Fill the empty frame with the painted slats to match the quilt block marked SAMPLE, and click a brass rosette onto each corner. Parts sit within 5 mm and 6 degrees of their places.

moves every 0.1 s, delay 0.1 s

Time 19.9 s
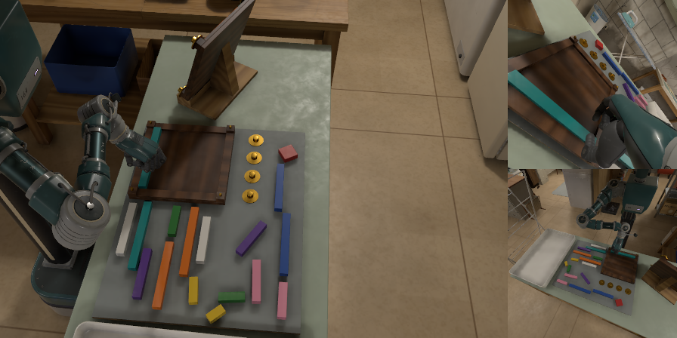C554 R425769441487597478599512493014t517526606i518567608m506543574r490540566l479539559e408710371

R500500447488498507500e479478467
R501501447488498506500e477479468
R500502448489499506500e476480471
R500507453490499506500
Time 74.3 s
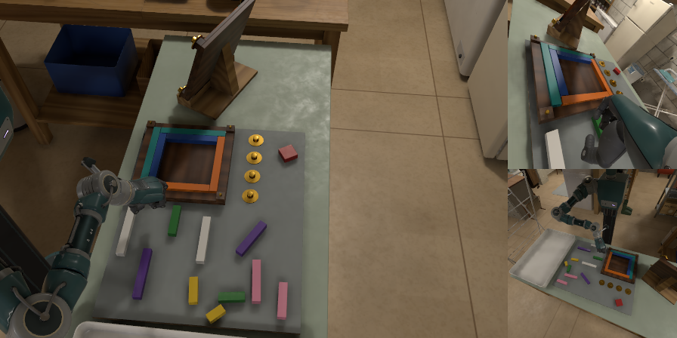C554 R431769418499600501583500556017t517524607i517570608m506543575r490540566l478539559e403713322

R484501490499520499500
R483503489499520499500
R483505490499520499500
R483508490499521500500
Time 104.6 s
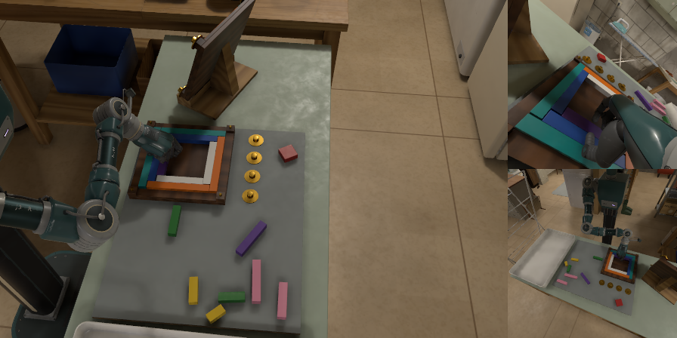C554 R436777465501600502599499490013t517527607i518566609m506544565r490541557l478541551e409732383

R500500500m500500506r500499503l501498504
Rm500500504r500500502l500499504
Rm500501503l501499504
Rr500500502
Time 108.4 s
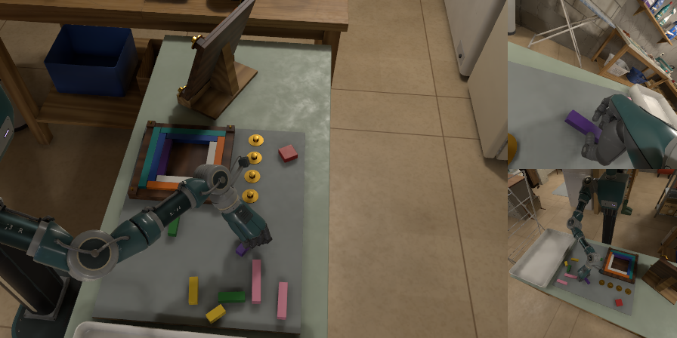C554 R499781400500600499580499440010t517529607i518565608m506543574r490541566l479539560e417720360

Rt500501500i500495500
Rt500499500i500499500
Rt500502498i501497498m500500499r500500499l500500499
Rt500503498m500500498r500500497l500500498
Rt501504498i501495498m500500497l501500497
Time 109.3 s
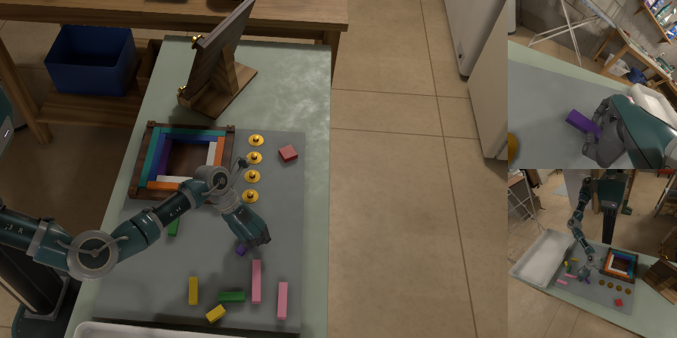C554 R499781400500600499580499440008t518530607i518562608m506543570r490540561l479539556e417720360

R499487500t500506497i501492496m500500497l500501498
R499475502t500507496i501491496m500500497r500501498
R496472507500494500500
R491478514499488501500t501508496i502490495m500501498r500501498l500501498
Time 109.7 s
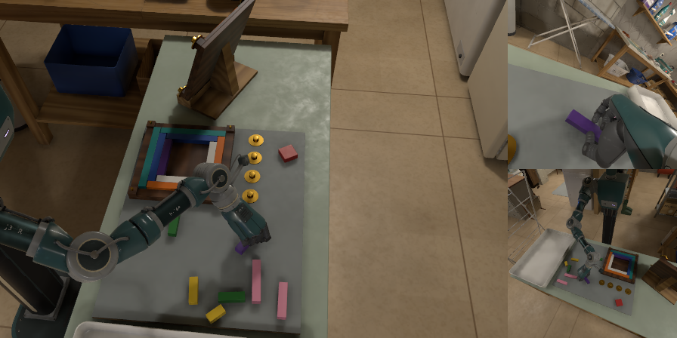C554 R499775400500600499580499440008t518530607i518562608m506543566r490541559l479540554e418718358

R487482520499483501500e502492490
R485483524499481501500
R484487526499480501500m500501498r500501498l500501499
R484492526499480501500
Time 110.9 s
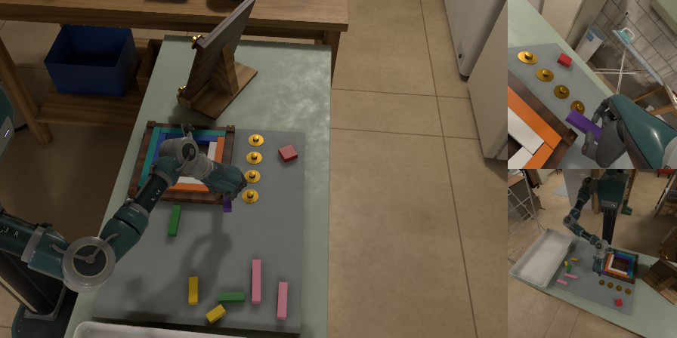C554 R482766428501600495599500516009t518530607i518562608m506545563r490543556l478542551e418716353

R483500526500480500500
R484500526500480500500
R484499527499480500500
R483499526499481500500
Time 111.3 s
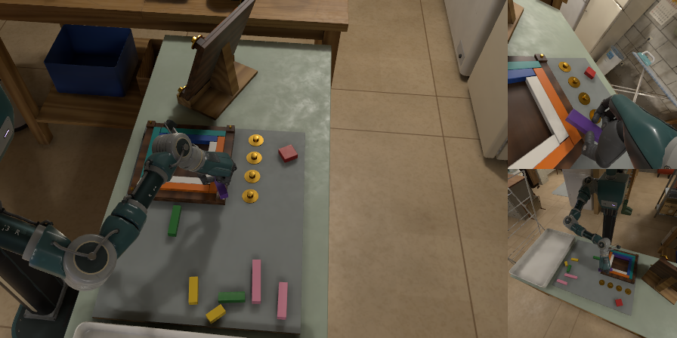C554 R476766439502600495591500542009t518530607i518562608m506545563r490543556l478542551e419715355

R483499526500481500500e504494508
R484499526500480500500
R484500526500480500500
R484501526500480500500
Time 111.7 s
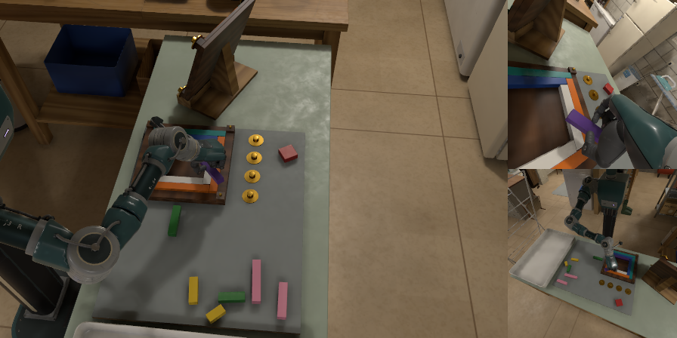C554 R470766449504600495576501566009t518530607i518562608m506545563r490543556l478542551e420713359

R484500526500480500500
R484499525500480499500t499509495
R483499526500480499500
R483500525500480500500
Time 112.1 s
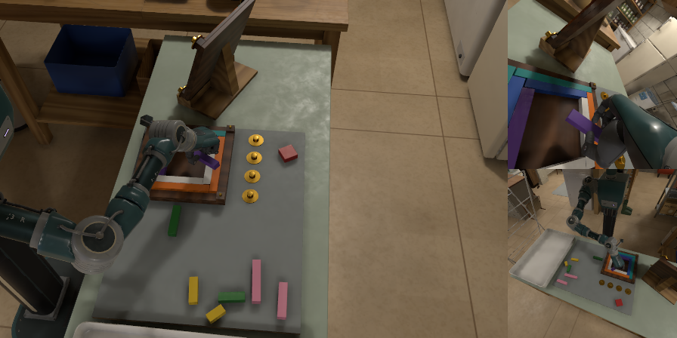C554 R464766459506600495554501584008t518530607i518562608m506545563r490543556l478542551e422712364

R483502526500480500500
R484504525500481500500
R485505523500482499500
R487505520500483499500
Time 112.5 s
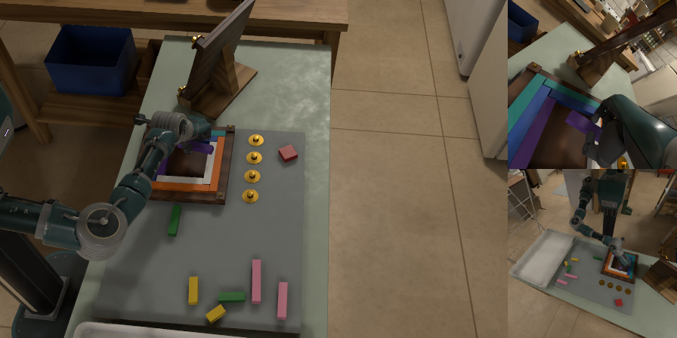C554 R458768470507600497530501595008t518530607i518562608m506545563r490543556l478542551e422712372

R490505515500485500500
R493504511500487500500
R496502506500492500500e501498507
hold
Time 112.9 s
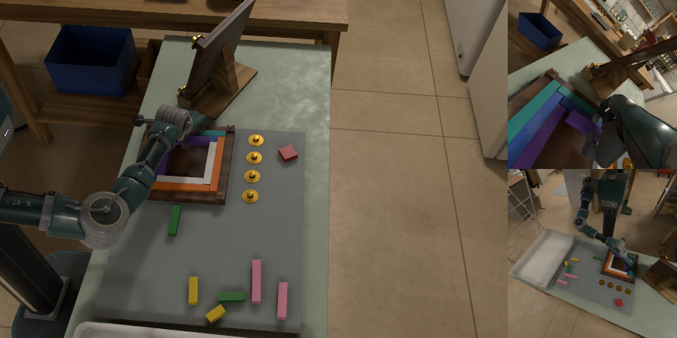C554 R454770476508600498510501600008t518530607i518562608m506545563r490543556l478542551e422712377

hold
hold
R499506500500500504500
R499512500501500507500
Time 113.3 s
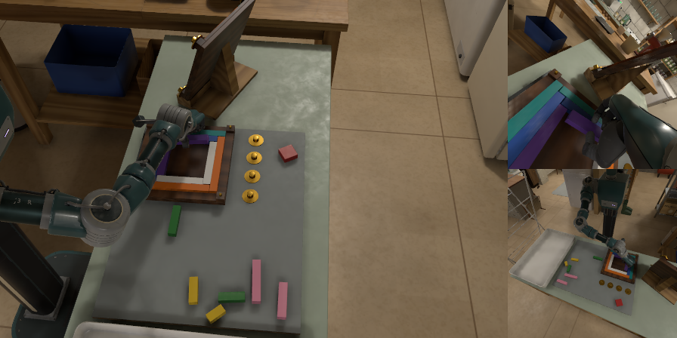C554 R454770476507600498509501600008t518530607i518562608m506545563r490543556l478542551e422712377

R497511501501500506500
R497506501500500503500
R498506502500500505500
R501510503500500508500
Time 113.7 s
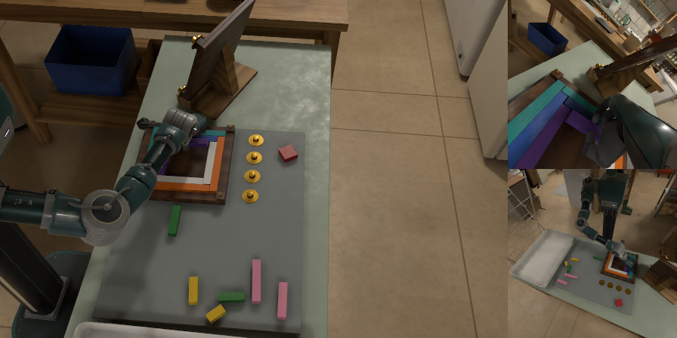C554 R453774476498600499509501600008t518530607i518562608m506545563r490543556l478542551e421715379

R502509505500500507500
R501504506
R499500504
hold
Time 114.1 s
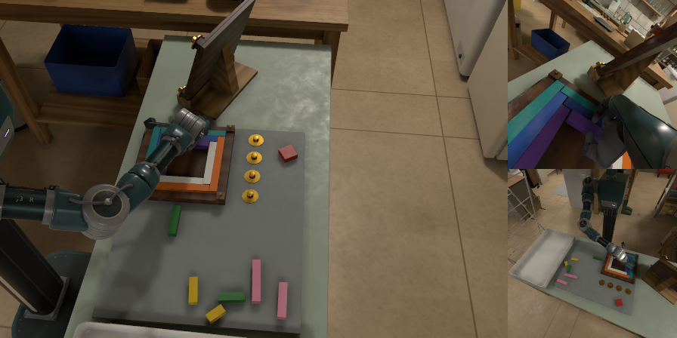C554 R454777478492600499508502600008t518530607i518562608m506545563r490543556l478542551e420716383

hold
R499500501t500504498i501495498
Rt500499500i500499500
R499500500i500501500
Rt500498500i500502500
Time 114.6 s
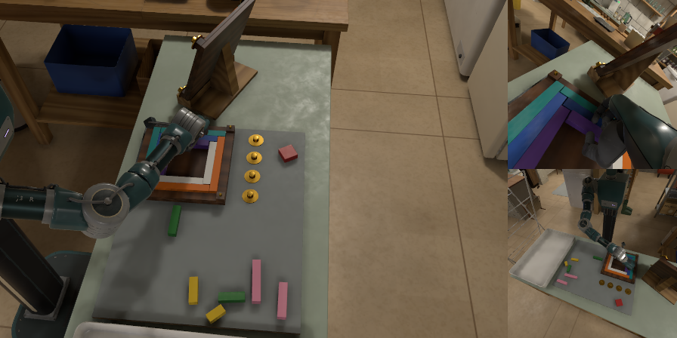C554 R454777478492600499508502600009t518529607i518561608m506545563r490543556l478542551e420716384

Rt500497500i500504500
Ri499505500m500499503r500498502l500499502
Rt500499499m500498507r500499504l500499503
Rm500499508r500497505l501498505
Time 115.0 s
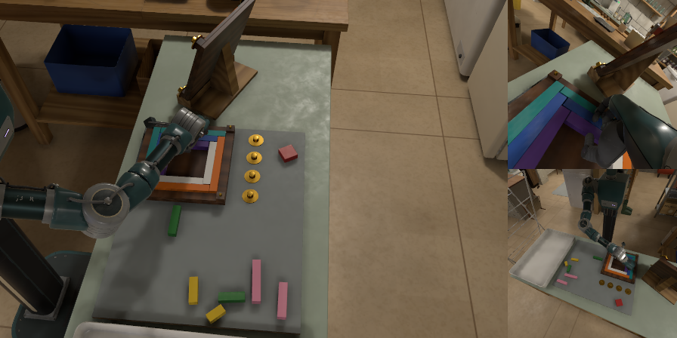C554 R454777478492600499508502600014t518526607i517567608m506544566r490542558l478541553e420716384

Rm500499507r500499506l500499503
R499500500i500500499m500500505l501498504
Rr500500504
R499500500l501499503
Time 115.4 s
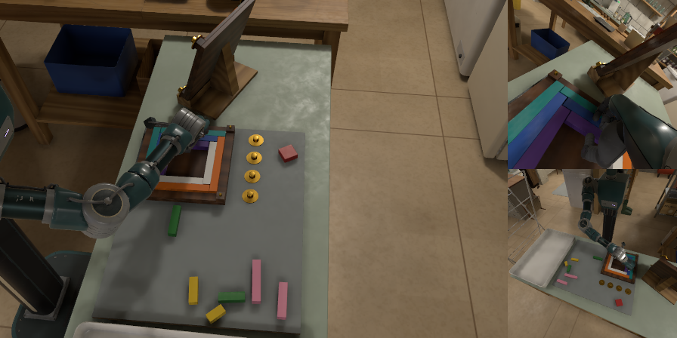C554 R454777478492600499509502600013t518527606i517567608m506543573r490540564l479539558e420716384

Rr500500502
hold
Rm500500501
R499499500t499497500i499503500
R499493499
R500487497500501500500i500502500
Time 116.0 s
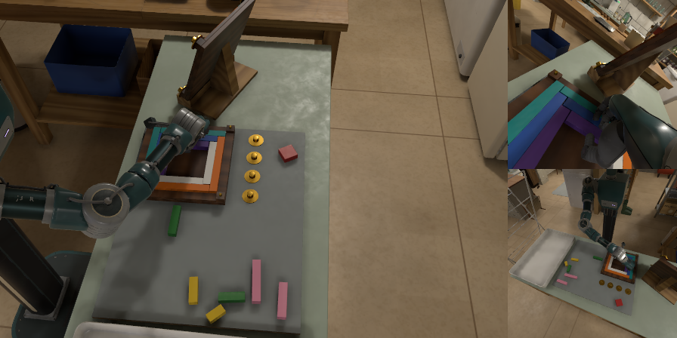C554 R454776478492600499508502600017t517524606i517569608m506543574r490540566l479539559e420716383

R506483485500507499500
R512485470500513499500
R519489455500518498500e505492453
R521493449500520499500e501493450
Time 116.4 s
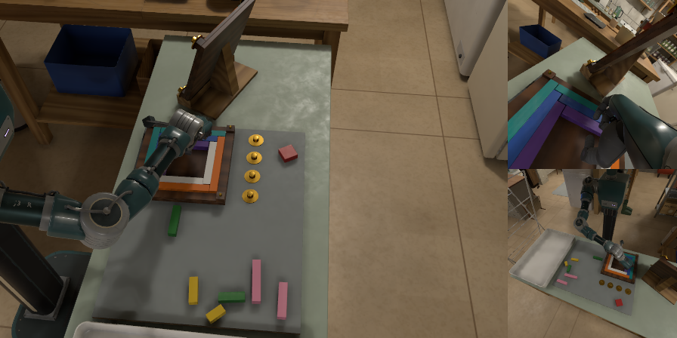C554 R459770467494600500524502597018t517524606i517570608m506543574r490540566l479539559e422713371

R523497446500521499500e497494451
R523499447500521499500
R523500447500521499500
R523500447499521499500
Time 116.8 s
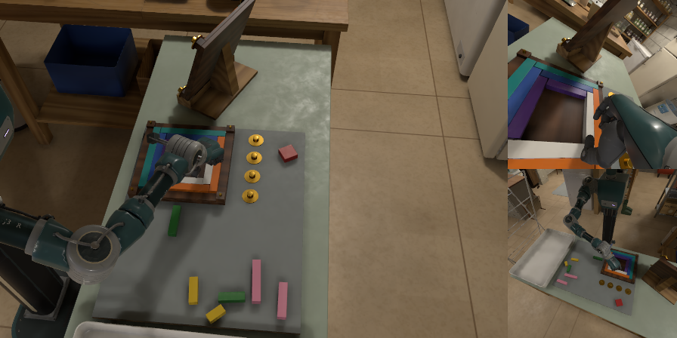C554 R468769445496600502551500586018t517524606i517570608m506543574r490540566l479539559e420711352

R524500447499521499500
R524500447499520499500
R524500447499520499500e489496471
R524500447499521499500e490495474
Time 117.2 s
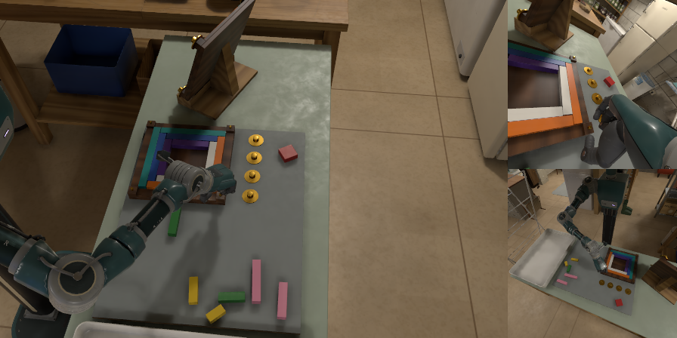C554 R478769423497600502573500568018t517524606i517570608m506543574r490540566l479539559e415711339

R523499448499521499500
R523500448498521499500
R524500448498521499500
R524500447499521499500
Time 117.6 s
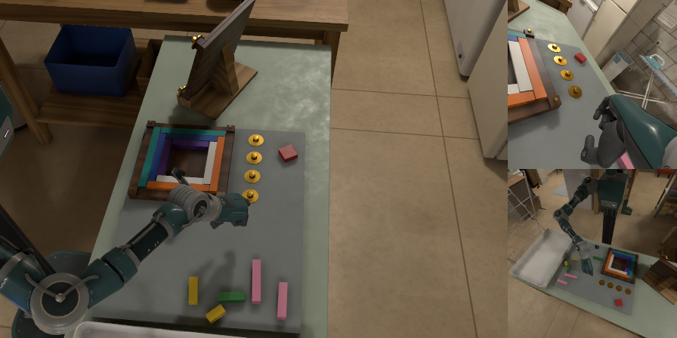C554 R488769402499600501590500543018t517524606i517570608m506543574r490540566l479539559e411710330

R524500447499521499500
R523501448498521499500e495496491
R521508453498520499500e498498496
R519514460499518499500
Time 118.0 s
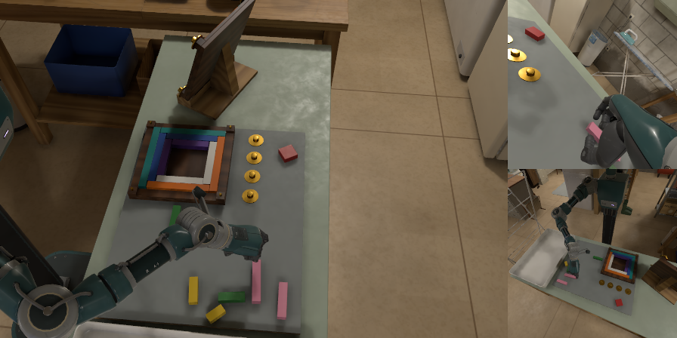C554 R498771378501600500599499513018t517524606i517570608m506543574r490540566l479539559e408709326

R514520470499516499500
R509518479499513499500
R504511490
R501504496499503500500
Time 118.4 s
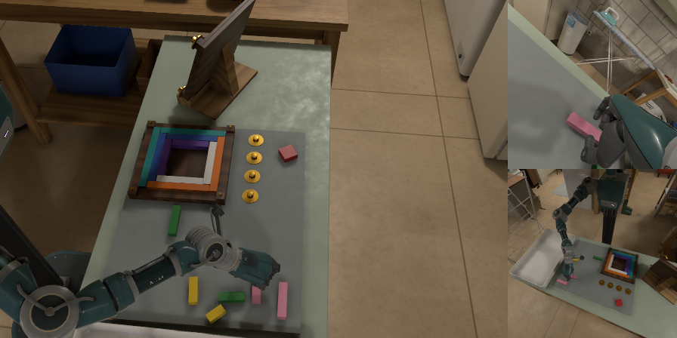C554 R502777370501600500600499498018t517524606i517570608m506543574r490540566l479539559e408712327

hold
hold
hold
R499505501t501505500i501495500
R500510501500499500500
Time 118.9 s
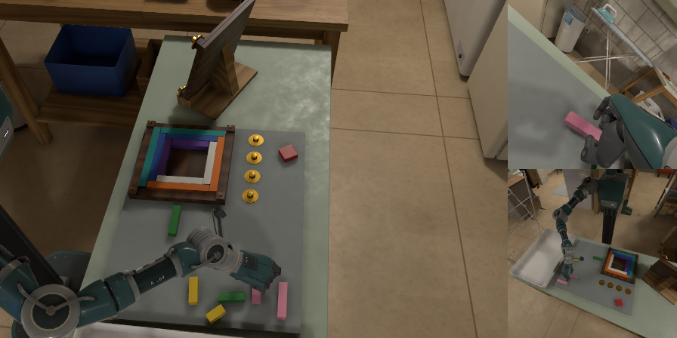C554 R502778370501600499600499497018t517524606i517570608m506543574r490540566l479539559e408712328

R499510501i500495500
Rt500502500i500495500
Ri500495500
R499499501t500502500i501495500
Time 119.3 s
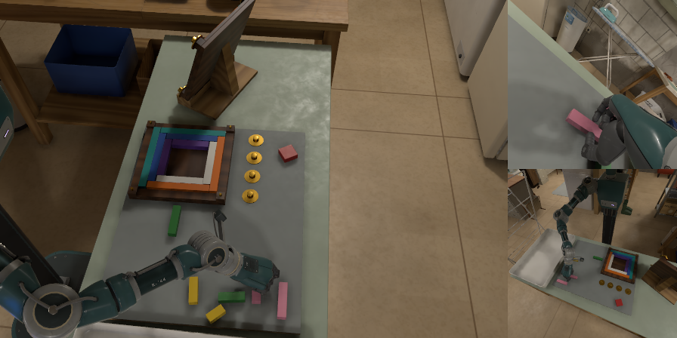C554 R502781370501600499600499498009t517529607i518563608m506543574r490540566l479539559e408713328

Rt500501500i500499500
Rt500502498i500497498m500500499r500500499
Rt500503498m500500497r500500498l500501498
Rt500504498i501495498r500500497l500500498
Ri501494498m500500497r500500497l500500497
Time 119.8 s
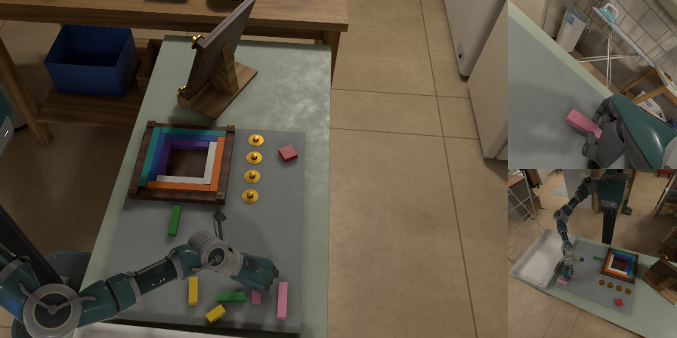C554 R502781370501600499600499498008t518530606i518562608m507543572r490540564l479539558e408713329

Rt500505498i501493497m500500497r500500497l500500498
Ri501492497m500500497r500500497l501501498
R500493501t501506497i502492496m500500497l501501498
R499480501i502491496m500500497r499501498l500501498
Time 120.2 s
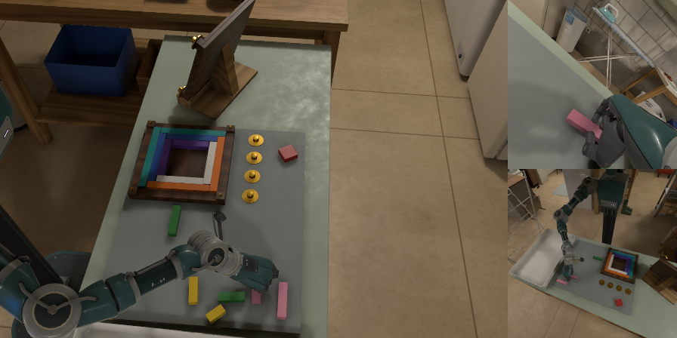C554 R502780370501600499600499498008t518530607i518562608m507543569r491540561l479540555e408713328

R497470507t501507496m500500497r499501498l500500498
R491469519499500500500t500508496i501490495m500500497r500501498l500500498
R484475533499501500500e506492503
R480481544498501500500m500501498r500501498l500501498
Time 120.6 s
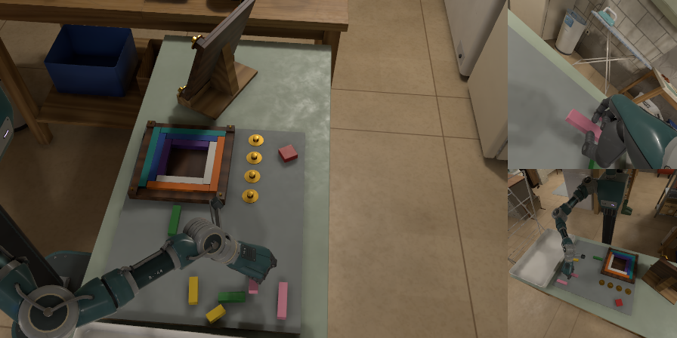C554 R499769376501600498600499498008t518530607i518562608m507543565r490541558l479540553e409709327

R477489550498501500500
R476495552
R475499552499501500500m500501499r500501499l500501499
R475500551499502500500e512506527
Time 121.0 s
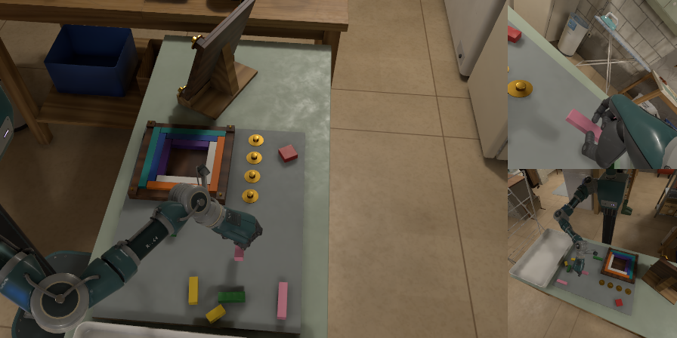C554 R490766396501600496600499496008t518530607i518562608m507545564r490542557l478541551e412712334

R476500552
R477499551498501500500
R476500552
R476499552498501501500
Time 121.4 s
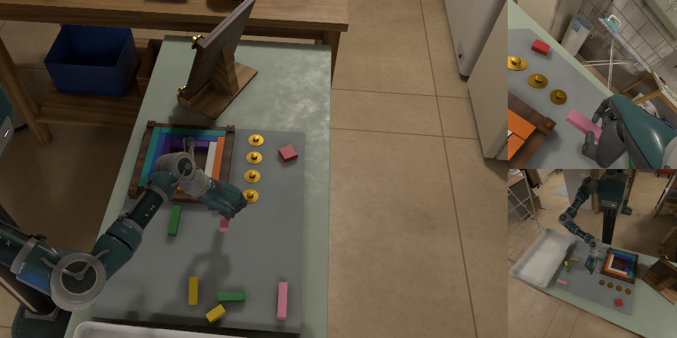C554 R481767417501600495600499495009t518530607i518562608m507545563r490543556l478542551e417714347

R476500551e509504540
R476500551499501500500e508503541
R476500551499501500500e505504543
R476500552498501500500e502505547
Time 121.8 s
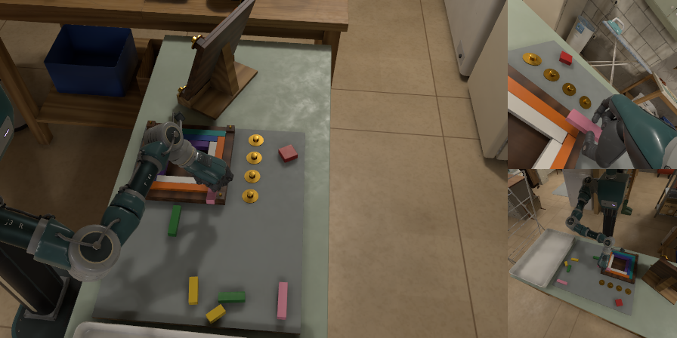C554 R472767437500600493600499493009t518530607i518562608m507545563r490543556l478542551e420716363

R477501549e500504546
R479504544499501500500e498503542
R483507535499501500500
R488507526
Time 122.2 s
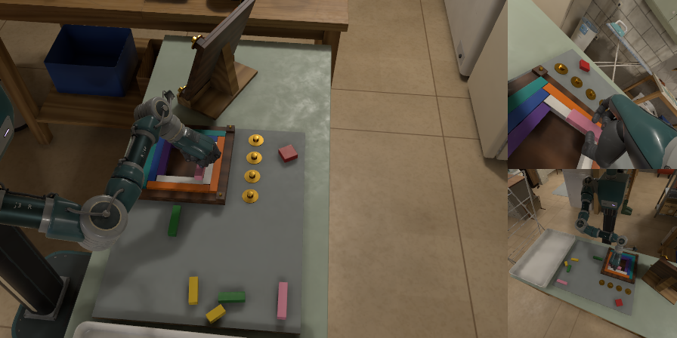C554 R464768455500600491600499492009t518530607i518562608m507545563r490543556l478542551e419718380

R492505516500501500500
R496502507
hold
hold
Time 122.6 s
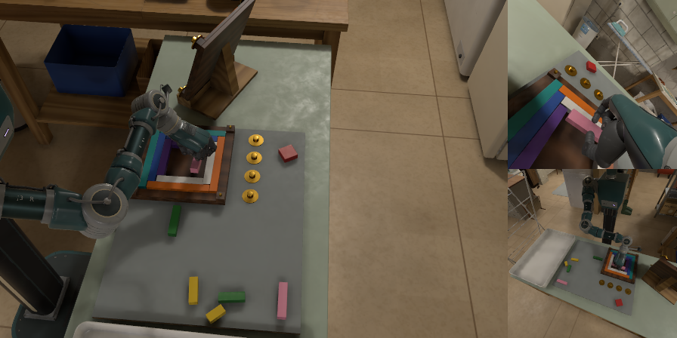C554 R462770459500600491600499491009t518530607i518562608m507545563r490543556l478542551e418719385

hold
R499506501502497501500
R500512501504495502500
R500511501
R500506502503499500500
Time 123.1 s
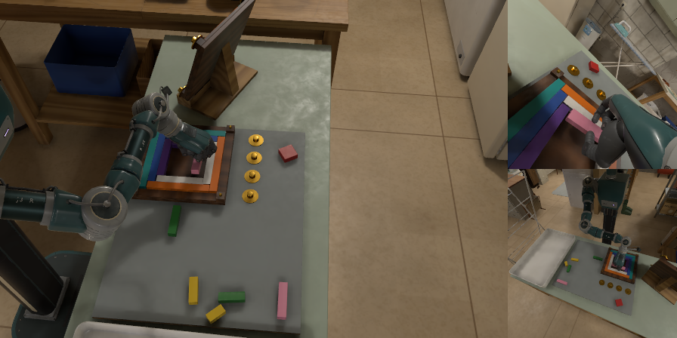C554 R462773460498600494600502495009t518530607i518562608m507545563r490543556l478542551e417720383

R500506502505500499500
R501509498508500499500
R504508497507500500500
R505505497
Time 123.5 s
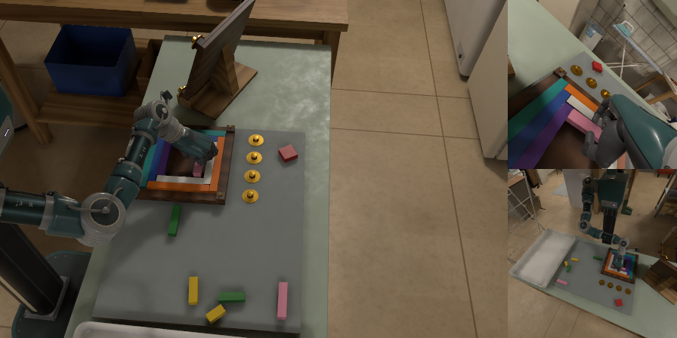C554 R463776460499600502600501495009t518530607i518562608m507545563r490543556l478542551e416723379

R504501500t498508496
hold
hold
hold
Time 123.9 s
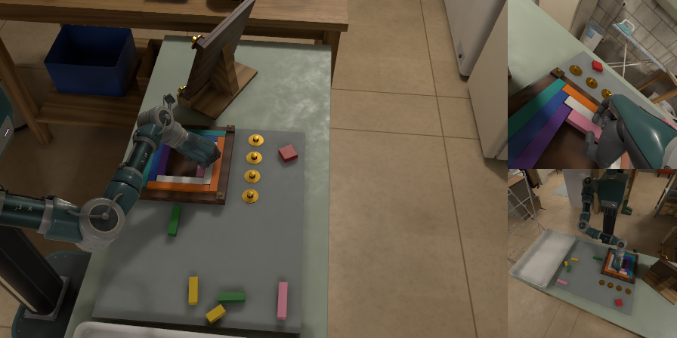C554 R464777460499600503600502495008t518530607i518562608m507545563r490543556l478542551e416723379

Rt499506497i501492496
Rt500502499i501497499
R499500500t500499500i500501500
Rt500498500
Rt500497501i500503500
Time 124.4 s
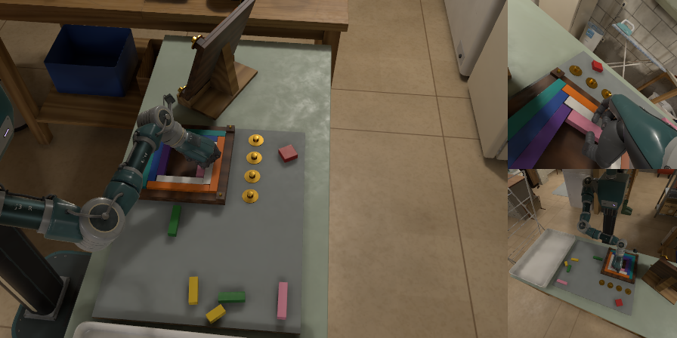C554 R464777460499600503600501495009t518529607i518562608m507545563r490543556l478542551e416723379

Rt500497500
Rt500497500i499504500
Rt500499499i499504500
hold
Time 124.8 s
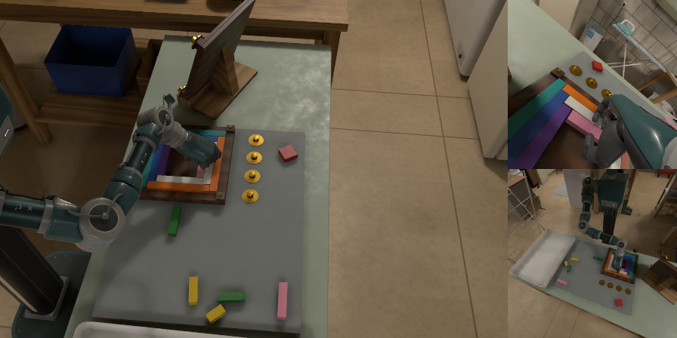C554 R464777460499600503600501495015t518526607i517567608m507545563r490543556l478542551e416723379

hold
Ri500502500
hold
R498500500
hold
Ri500499500
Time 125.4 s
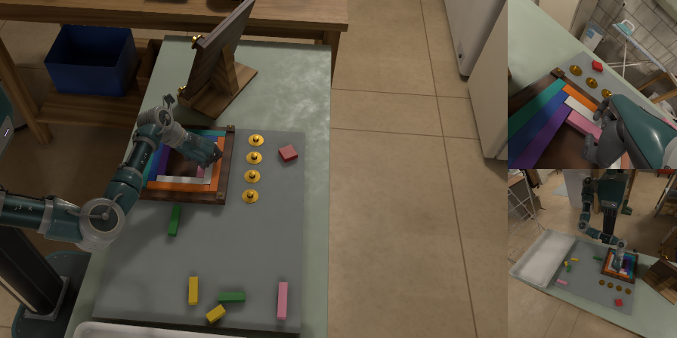C554 R464777460499600503600501495016t518526607i517569608m507545563r490543556l478542551e416723379

hold
hold
R499493500t499498500i499503500m500499505r500499502l500498503
R500487498m500500506r500498506l500499503e505492497
R507483486m500500506r500500505l501498506
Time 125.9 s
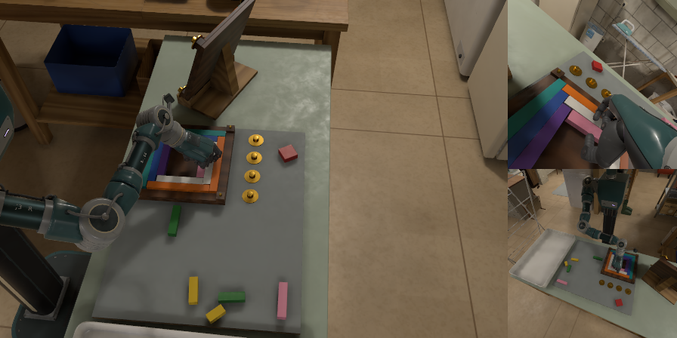C554 R464774460499600503600501495017t517525607i517570608m507544567r490541559l478541553e417722379

R514485472499500500500i500500499m500500506r500499503l500500504
R522488458i500499500r500500502l500500503
R524493452i500499500m500499504r500500502l500500502
R526497448499501499500r500500502e501492460
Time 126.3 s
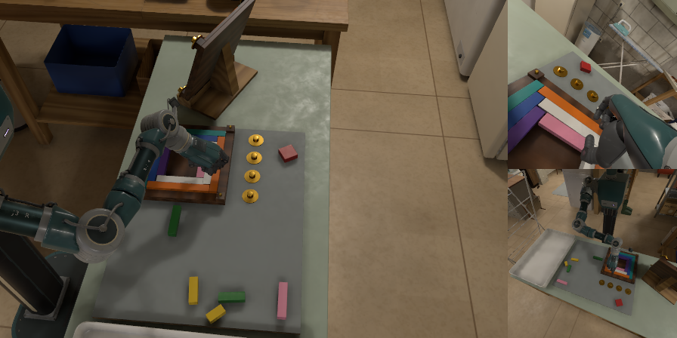C554 R472770445499600503600501495018t517524607i517570608m507544573r490541563l478540557e418719366

R526499449r500500502e500491462
R527499449l501500501e498491464
R526500450r500500502
R527499449499501500500r500499501l500499501
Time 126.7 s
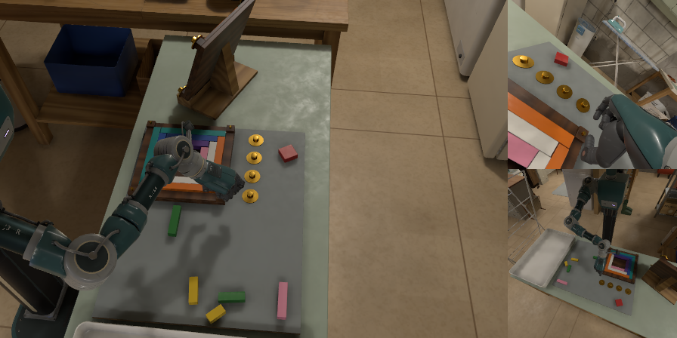C554 R483769424500600502600500494018t517524607i517570608m507544574r490541565l479540559e417716351

R526500449r500499501l500499501
R527499449
R526500450499500499500e495490477
R526500450e496490480
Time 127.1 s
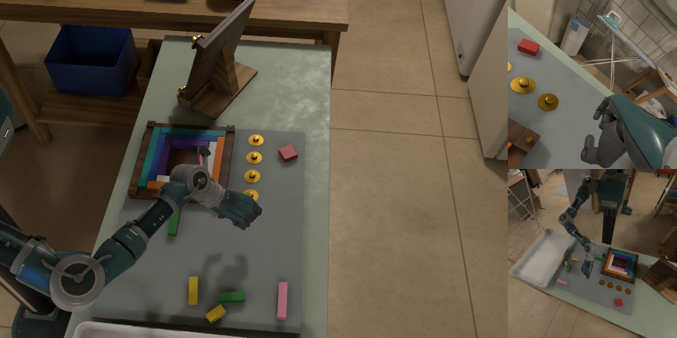C554 R494770403499600501600501493018t517524607i517570608m507544574r490540566l479539560e415713341

R526500450499501499500e497490483
R526500450
R527499450
R527499449499500500500
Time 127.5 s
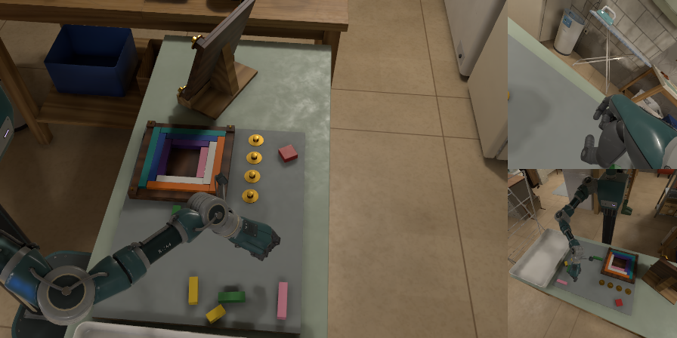C554 R505770382500600500600500493018t517524607i517570608m507544574r490540566l479539560e413710334

R526501450
R524507455499501499500
R520515461
R515520471499501499500
